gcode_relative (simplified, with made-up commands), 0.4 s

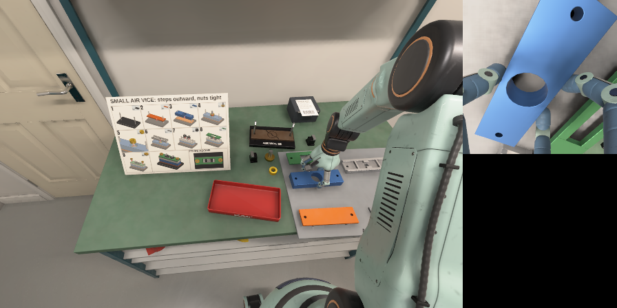R 435 -153 36, -1 0 -100, 100 0 -1, 57, tips 0 -48 147, 24 19 145, -24 19 145. Base. Head -5 52. Camera 45 203 700, 61 -5 -79, -9 -100 0

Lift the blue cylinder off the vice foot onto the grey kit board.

G91 G1 X0.3 Y0.1 Z-3.3 A0.0 B0.0 C0.0 S64.5
M100 (thumb) 0.0 -24.1 3.9
M100 (index) 10.2 14.4 3.4
M100 (middle) -9.3 14.3 3.3
